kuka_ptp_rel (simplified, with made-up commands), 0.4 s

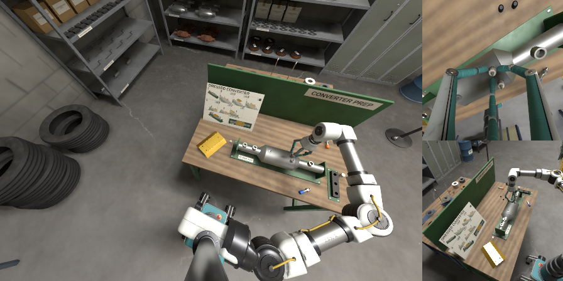R joints 104 52 -98 73 -83 92 -13, 623 -324 136, -1 1 -100, -83 -56 0, 26, tips 0 -20 200, 17 10 199, -17 10 200. Torso joints 307. Base. Camera 97 17 992, 41 19 -89, 41 -91 -1

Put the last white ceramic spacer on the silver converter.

PTP_REL {A1 2.43, A2 -3.70, A3 1.42, A4 0.62, A5 1.43, A6 3.29, A7 10.59}
GRIP(26.6)
